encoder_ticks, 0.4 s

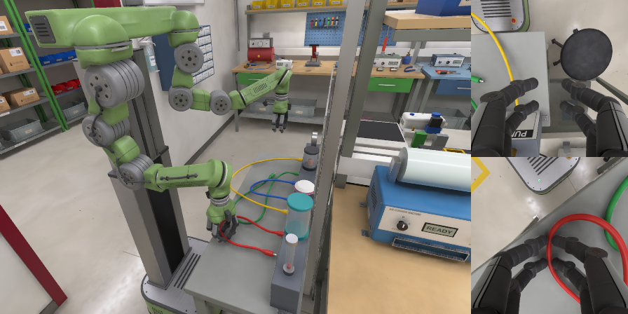R joints -1 -32 43 96 130 134 76, 360 -192 19, 0 0 -100, 57 82 0, 4, tips 19 -9 147, 18 10 146, -18 10 146, -18 -10 146. L joints 34 -20 83 49 121 147 -6, 417 422 150, 0 0 -100, 6 100 0, 31, tips 19 24 147, 18 -23 147, -18 -23 147, -18 24 147. Torso joints 817. Base. Camera 636 -713 681, -33 79 -52, 93 35 -5
2036,1682,2532,3136,3526,3578,2908,4,19,-9,147,18,10,146,-18,10,146,-18,-10,146,2431,1817,2997,2603,3424,3716,1977,31,19,24,147,18,-23,147,-18,-23,147,-18,24,147,817,0,0,2048

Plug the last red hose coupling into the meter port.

2041,1735,2478,3152,3505,3608,3224,2,19,-8,146,18,9,146,-18,8,145,-18,-9,146,2431,1817,2997,2603,3425,3716,1977,31,19,24,147,18,-24,147,-18,-23,147,-18,24,147,817,0,0,2048
